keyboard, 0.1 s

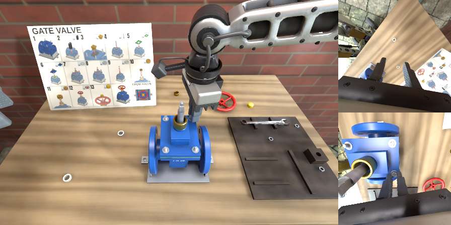R 64 317 272, 0 100 0, -19 0 98, 12. L -284 202 183, 0 100 0, -50 0 87, 43. Base. Head 0 49. Camera 476, 0 75 66, 100 0 0

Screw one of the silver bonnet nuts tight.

R> s1 e2 x5
